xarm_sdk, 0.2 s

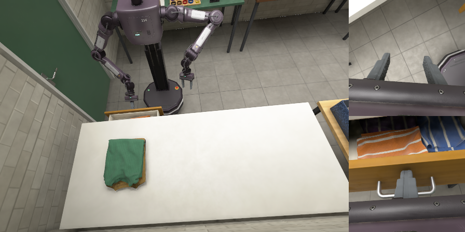R 476 -200 742, 79 1 -62, 2 -100 0, 0. L 395 302 901, 40 -1 -92, -46 -87 -20, 60. Base. Camera 1224 265 2014, -45 -6 -89, 3 100 -9
right.set_servo_cartesian([476.1, -200.5, 742.2, 179.7, -51.8, 1.4])
right.set_gripper_position(0)
left.set_servo_cartesian([394.6, 301.7, 900.9, -167.9, -20.6, -32.2])
left.set_gripper_position(466)
base.move(0.0, 0.0, 0.0)

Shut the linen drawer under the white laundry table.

right.set_servo_cartesian([503.0, -199.5, 742.3, 179.6, -53.2, 1.5])
right.set_gripper_position(12)
left.set_servo_cartesian([394.8, 301.6, 900.9, -167.9, -20.7, -32.2])
base.move(-0.1, 0.0, 0.0)
